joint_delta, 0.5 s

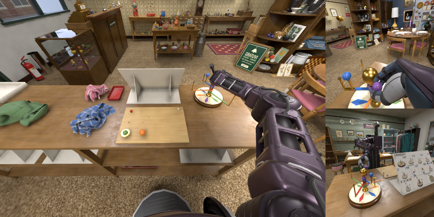R joints 83 50 -94 60 35 -55 137, 683 -458 185, 71 2 -71, 3 -100 0, 14, tips 12 24 104, 20 50 106, 5 52 105, -8 36 47, -18 35 43. Torso joints 690. Base. Head -10 47. Camera 130 -17 590, 67 -12 -73, -17 -98 0

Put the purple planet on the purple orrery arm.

R495499500497496504504486t501510497i499493498m500495498r500500500l500500500 B500500500
